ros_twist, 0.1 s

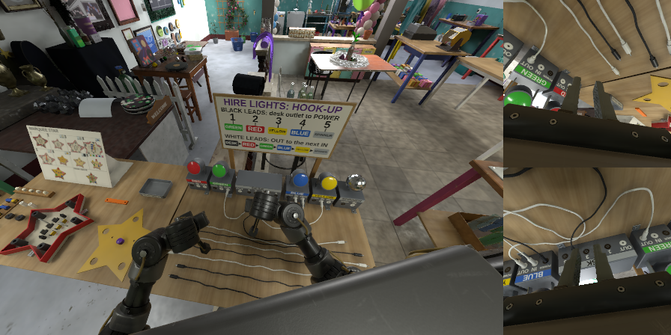R 446 -115 141, 45 -7 -89, 30 95 7, 21. L 443 140 142, 57 5 -82, -26 96 -13, 21. Base. Camera 127 -15 769, 65 -14 -75, -21 -98 0

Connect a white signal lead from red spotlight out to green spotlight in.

right_twist: {linear: {x: -0.066, y: -0.135, z: -0.037}, angular: {x: 0.00, y: 0.00, z: -0.71}}
right_gripper: {position: 0.021}
left_twist: {linear: {x: 0.033, y: 0.042, z: -0.031}, angular: {x: 0.02, y: 0.05, z: 0.32}}
left_gripper: {position: 0.021}
cmd_vel: {linear: {x: 0.000, y: 0.000}, angular: {z: 0.00}}
